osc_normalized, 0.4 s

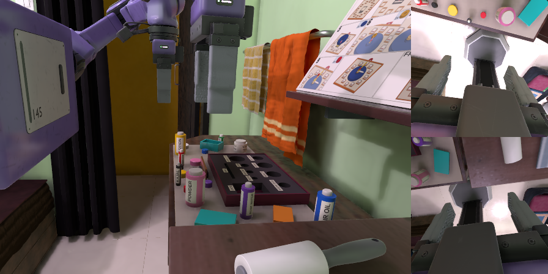R 391 -169 297, 0 0 -100, 0 -100 0, 94. L 335 131 270, 0 0 -100, 0 -100 0, 94. Base. Camera 319 -513 333, 18 95 -25, 98 -18 4

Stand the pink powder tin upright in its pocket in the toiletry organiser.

[0.003, 0.009, -0.001, 0.000, 0.000, 0.000, -1.00, 0.000, 0.000, 0.000, 0.000, 0.000, 0.000, -1.00, 0.071, -0.001, -0.071]
